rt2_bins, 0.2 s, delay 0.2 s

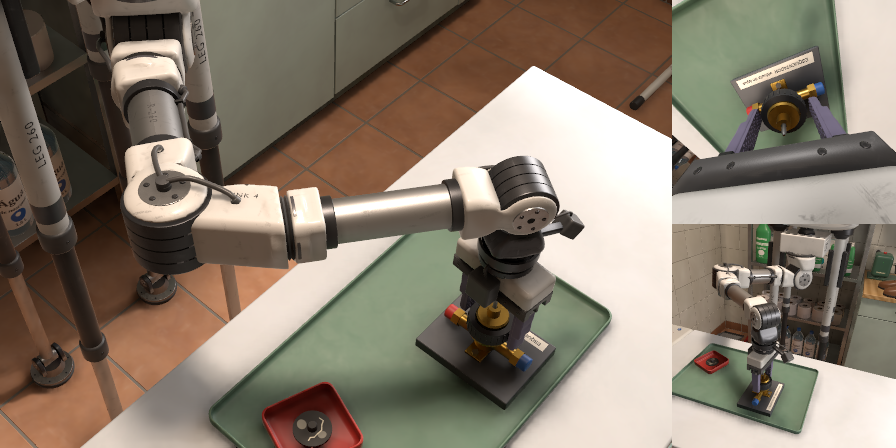R 781 46 73, 0 0 -100, 99 -12 0, 67. Camera 1067 -566 1010, -43 48 -76, 74 67 1

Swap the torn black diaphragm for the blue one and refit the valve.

0 128 128 128 127 129 212 100
